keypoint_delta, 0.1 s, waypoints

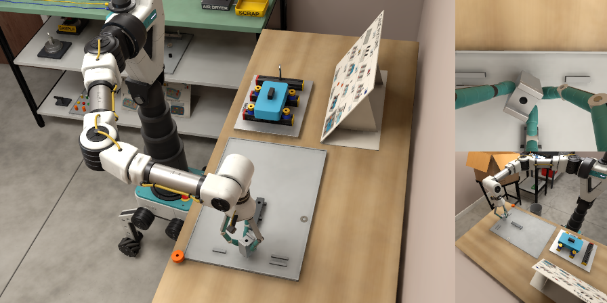R -77 1310 893, 0 100 0, -70 0 71, 26, tips 0 -30 200, 12 8 200, -12 8 200. Base. Camera 1375, -7 72 69, 100 9 0

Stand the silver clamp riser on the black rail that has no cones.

R501446506489500511510500490t500514497i497490497m503491498 B500499500
